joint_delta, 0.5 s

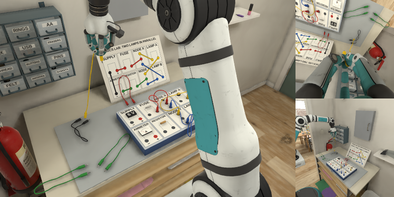R joints -1 23 76 1 72 -54, 682 19 435, 17 2 -99, 56 82 11, 2, tips 0 -7 146, 8 -1 146, 5 8 147, -5 9 147, -8 -2 146. Torso joints 729. Base. Camera -35 255 811, 66 -41 -63, -52 -85 1

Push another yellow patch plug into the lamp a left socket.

R571469578496507313498t500512493i489503494m493490494r508487491l515503491 B500500500
